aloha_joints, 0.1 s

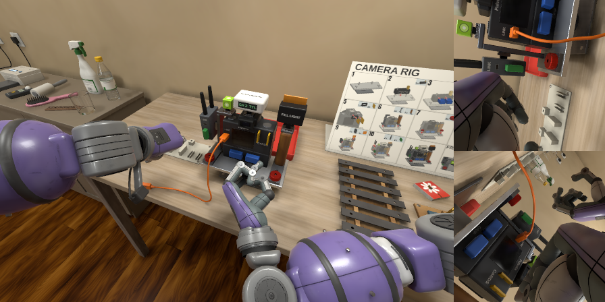R joints 87 33 -103 131 -54 -97 -8, 480 -69 153, 81 -51 27, 53 85 0, 0, tips 21 44 80, 17 48 124, 6 44 74, -10 40 66. L joints 109 55 -85 126 28 -66 21, 566 165 120, 53 40 -74, -67 74 -8, 14, tips 17 -26 107, 17 -67 108, 6 -43 74, -10 -40 66. Torso joints 370. Base. Head 0 40. Camera 189 0 439, 77 0 -64, 0 -100 0
[1.899, 0.965, -1.489, 2.192, 0.488, -1.160, 0.372, 0.15, 0.017, -0.026, 0.107, 0.017, -0.067, 0.108, 0.006, -0.043, 0.074, -0.010, -0.040, 0.066, 1.518, 0.580, -1.804, 2.281, -0.950, -1.695, -0.131, 0.00, 0.021, 0.044, 0.080, 0.017, 0.048, 0.124, 0.006, 0.044, 0.074, -0.010, 0.040, 0.066, 0.370, 0.000, 0.000, 0.000, 0.000, 0.698]

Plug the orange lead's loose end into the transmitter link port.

[1.862, 0.927, -1.507, 2.181, 0.377, -1.392, 0.558, 0.15, 0.017, -0.026, 0.107, 0.017, -0.067, 0.108, 0.006, -0.043, 0.074, -0.010, -0.040, 0.066, 1.520, 0.580, -1.802, 2.284, -0.949, -1.696, -0.133, 0.00, 0.021, 0.044, 0.080, 0.017, 0.048, 0.124, 0.006, 0.044, 0.074, -0.010, 0.040, 0.066, 0.369, 0.000, 0.000, 0.000, 0.000, 0.698]
